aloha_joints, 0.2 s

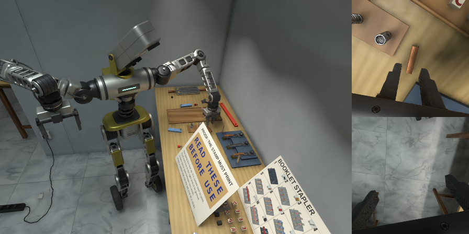R joints 3 124 20 112 130 -96 29, 317 -340 421, 0 0 -100, 0 100 0, 110. L joints 65 109 -101 114 83 -55 3, 212 501 68, 0 -1 -100, 6 100 -1, 30. Torso joints 462. Base. Camera 1068 -269 1009, -67 39 -63, 48 88 4
[1.128, 1.901, -1.764, 1.993, 1.445, -0.953, 0.059, 0.27, 0.049, 2.158, 0.352, 1.950, 2.267, -1.675, 0.509, 1.00, 0.462, 0.000, 0.000, 0.000]

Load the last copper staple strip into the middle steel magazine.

[1.116, 1.879, -1.788, 1.973, 1.435, -0.917, 0.065, 0.23, 0.048, 2.159, 0.352, 1.949, 2.267, -1.674, 0.509, 1.00, 0.462, 0.000, 0.000, 0.000]
